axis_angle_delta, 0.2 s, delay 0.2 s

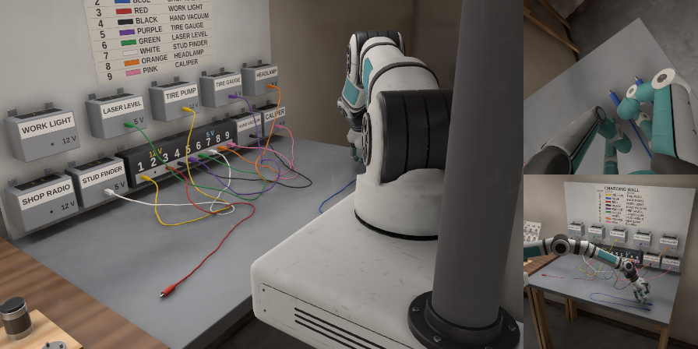R 478 -755 51, 5 -63 -78, -7 77 -63, 51, tips 0 28 99, 25 -8 108, 21 29 149, -22 30 150, -25 -8 109. Base. Camera -131 528 526, 60 -71 -36, -78 -63 -5

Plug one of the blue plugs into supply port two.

gripper: 3.3; thumb: 0.0 0.0 0.0; index: 0.0 0.0 0.0; middle: -0.9 -1.2 -0.2; ring: 0.9 -1.3 -0.3; little: 0.0 0.0 0.1
